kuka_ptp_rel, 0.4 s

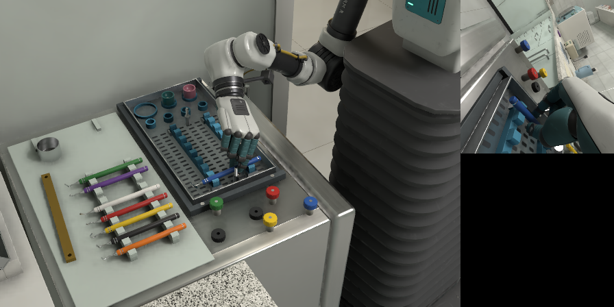R joints 9 7 121 50 -88 -66, 457 -115 31, 40 16 -90, 17 95 25, 0, tips 15 36 125, 16 57 126, 6 44 66, -10 42 59, -21 40 54. Torso joints 344. Base. Camera 1047 613 901, -46 -59 -67, -78 63 -1

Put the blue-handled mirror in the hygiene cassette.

PTP_REL {A1 -0.13, A2 0.11, A3 -0.05, A4 0.09, A5 0.17, A6 -0.09}
SET_thumb({thumb_x 1.2, thumb_y -1.0, thumb_z -0.1})
SET_index({index_x -0.6, index_y 1.1, index_z 0.1})
